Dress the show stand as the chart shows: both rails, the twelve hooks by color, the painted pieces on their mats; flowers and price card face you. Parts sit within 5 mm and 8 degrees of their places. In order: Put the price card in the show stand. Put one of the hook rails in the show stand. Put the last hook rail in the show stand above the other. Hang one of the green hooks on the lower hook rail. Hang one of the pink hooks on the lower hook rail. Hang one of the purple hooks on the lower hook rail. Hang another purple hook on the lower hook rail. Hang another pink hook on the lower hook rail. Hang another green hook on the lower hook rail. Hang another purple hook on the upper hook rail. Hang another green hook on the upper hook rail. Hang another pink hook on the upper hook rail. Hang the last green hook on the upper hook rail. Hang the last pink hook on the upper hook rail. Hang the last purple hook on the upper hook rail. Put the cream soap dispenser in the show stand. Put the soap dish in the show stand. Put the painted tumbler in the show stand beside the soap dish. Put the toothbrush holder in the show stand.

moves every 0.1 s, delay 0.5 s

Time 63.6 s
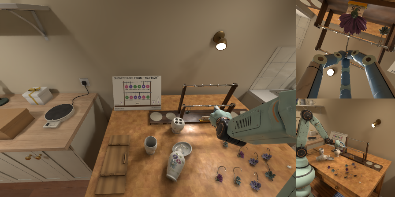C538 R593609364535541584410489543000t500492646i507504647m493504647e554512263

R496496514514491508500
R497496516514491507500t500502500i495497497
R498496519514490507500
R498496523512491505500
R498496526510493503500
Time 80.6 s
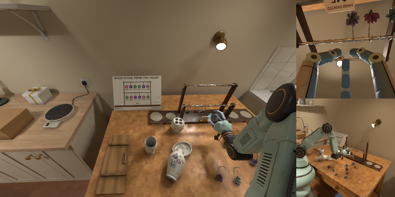C538 R607628378507507599418443510020t500482647i515509646m485509647e587542300

R516503496484511496500
R517504496484511498500
R517504496484510501500
R520504497484510503500
R521505498485510505500
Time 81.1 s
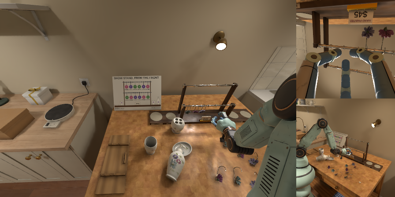C538 R613630374527532591418459539020t500482647i515509646m485509647e577531292

R521506498486510508500
R521506498487509510500
R521506499489508513500
R521507499490507514500
R520508499492506515500
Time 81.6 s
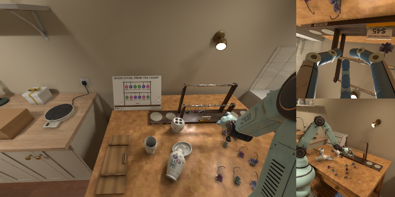C538 R624633371542556571428474564020t500482647i515509646m485509647e572525287

R518508500494505517500
R517508501496503518500
R516508502498502518500
R514509502500501519500
R512509502501500519500
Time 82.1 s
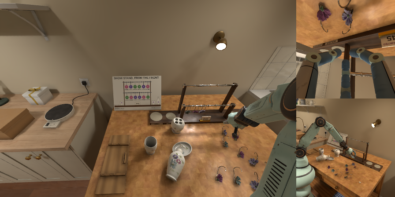C538 R635637370536579550444475579020t500482647i515509646m485509647e575527288

R512510502503499519500
R511511503505498518500
R510514505506497517500
R509518507506497516500
R504523511504496512500
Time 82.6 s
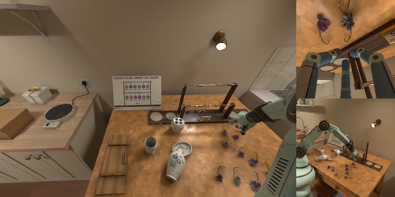C538 R642642371509589546458462582020t500482647i515509646m485509647e587534291

R499526514503496507500
R498517509502498503500
R499506503
R500500500
hold
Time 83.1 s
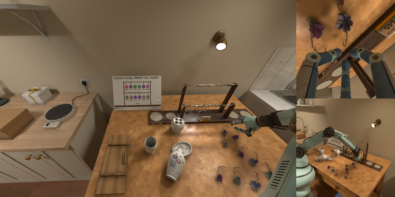C538 R647649374478582552470443577020t500482647i515509646m485509647e603549294

R500501501
R500506505
R500511510500499501500
R499513511
R498512509500499500500t500505500i496498500m504497500
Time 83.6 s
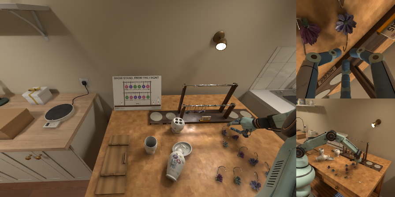C538 R646655377473580553470440574020t500482647i515509646m485509647e607558297

R497509507
R497508505t500505500i496497500m504497500
R498504503t500505500i496497500m505497500
Rt500505500i496497500m505498500
R500500500t500505500i496497500m505497500
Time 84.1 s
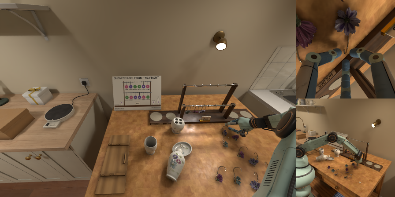C538 R646660381472580553470440574020t500482647i515509646m485509647e608563299

Rt500505500i495497500m505497500
Rt500505500i495497500m505497500
Rt500502499i497499498m503498498
Rt500503497i495498496m505497495
hold
